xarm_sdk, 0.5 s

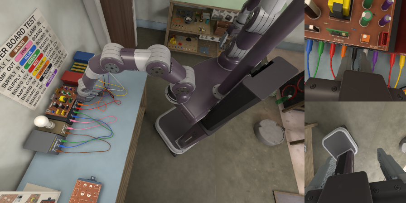R 189 -353 226, 0 0 -100, -35 -94 0, 94. L 423 633 73, 35 35 -87, 71 -70 0, 19. Base. Camera -148 513 872, 35 -27 -90, -56 -83 4
right.set_servo_cartesian([189.2, -352.8, 225.7, 179.8, 0.0, -20.4])
right.set_gripper_position(850)
left.set_servo_cartesian([423.2, 632.7, 73.4, 179.9, -29.3, 45.2])
left.set_gripper_position(173)
base.move(0.0, 0.0, 0.0)

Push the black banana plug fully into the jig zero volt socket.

right.set_servo_cartesian([189.3, -352.7, 225.7, 179.8, 0.0, -20.4])
left.set_servo_cartesian([425.1, 634.9, 48.5, 179.9, -29.4, 45.2])
base.move(0.1, 0.1, 0.0)
